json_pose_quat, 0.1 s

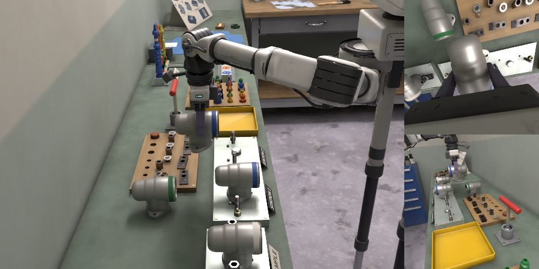R 668 68 209, 1 0 -100, 0 -100 0, 64. Base. Camera 600 1145 746, 6 -88 -46, -100 -4 -5
{"arm": {"position": [0.668, 0.068, 0.209], "rotation": [0.000, 1.000, 0.002, 0.004], "gripper": 0.064}, "base": [0.000, 0.000, 0.000]}

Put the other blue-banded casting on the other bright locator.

{"arm": {"position": [0.633, 0.012, 0.199], "rotation": [0.003, 1.000, 0.003, 0.005], "gripper": 0.054}}
